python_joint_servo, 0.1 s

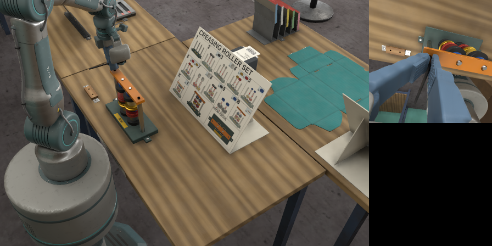R joints -25 1 125 -2 53 -138, 375 157 209, 2 -2 -100, -27 -96 1, 4. Torso joints 158. Base. Camera -264 -873 1111, 49 50 -71, 71 -70 0
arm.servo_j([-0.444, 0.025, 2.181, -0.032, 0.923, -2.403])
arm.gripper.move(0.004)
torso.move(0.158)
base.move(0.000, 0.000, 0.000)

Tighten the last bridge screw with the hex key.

arm.servo_j([-0.443, 0.028, 2.192, -0.029, 0.902, -2.412])
arm.gripper.move(0.000)
